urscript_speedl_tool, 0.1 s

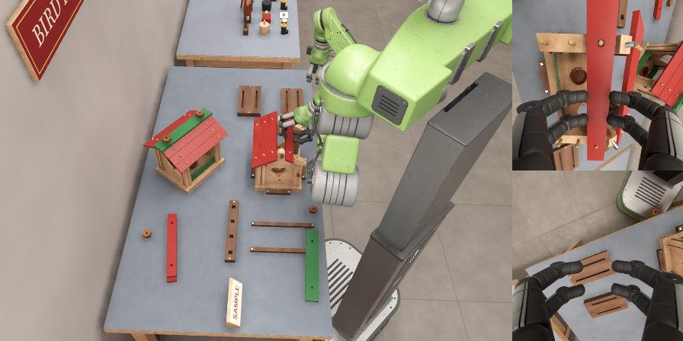R 254 1056 1317, 0 100 0, -37 -1 -93, 37, tips 18 -26 131, 18 26 131, -18 26 131, -18 -26 130. L 129 1064 1005, -50 87 2, -87 -50 1, 25, tips 18 22 129, 18 -20 130, -18 -20 130, -18 21 130. Base. Camera 1254, 1 78 62, 100 -1 0

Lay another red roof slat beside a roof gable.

speedl(in_tool([0.000, 0.000, 0.000, 0.00, 0.00, 0.00]), a=5) # right
rq_move(181) # right
set_thumb([0.000, 0.000, 0.000]) # right
set_index([0.000, 0.000, 0.000]) # right
set_middle([0.000, 0.000, 0.000]) # right
set_ring([0.000, 0.000, 0.000]) # right
speedl(in_tool([0.001, -0.006, 0.009, 0.00, 0.00, 0.00]), a=5) # left
rq_move(234) # left
set_thumb([0.000, 0.000, 0.000]) # left
set_index([0.000, 0.000, 0.000]) # left
set_middle([0.000, 0.000, 0.000]) # left
set_ring([0.000, 0.000, 0.000]) # left
set_base([0.000, 0.000, 0.00])
